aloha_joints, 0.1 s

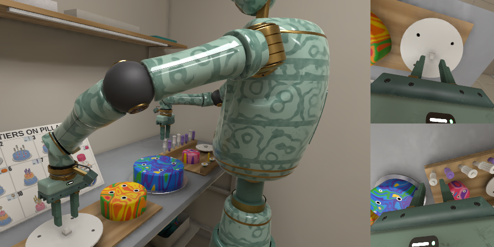R joints 38 44 -44 89 90 -110 81, 453 -321 948, 0 0 -100, -27 -96 0, 36. L joints 72 45 -106 68 105 -67 28, 487 365 895, 0 0 -100, 27 96 0, 36. Torso joints 472. Base. Camera 55 821 1292, 24 -95 -21, -97 -26 6
[1.255, 0.783, -1.845, 1.179, 1.838, -1.168, 0.494, 0.33, 0.655, 0.763, -0.768, 1.554, 1.565, -1.927, 1.410, 0.33, 0.472, 0.000, 0.000, 0.000]

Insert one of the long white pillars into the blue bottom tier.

[1.256, 0.783, -1.845, 1.179, 1.838, -1.168, 0.494, 0.33, 0.634, 0.742, -0.766, 1.504, 1.513, -1.873, 1.355, 0.33, 0.472, 0.000, 0.000, 0.000]
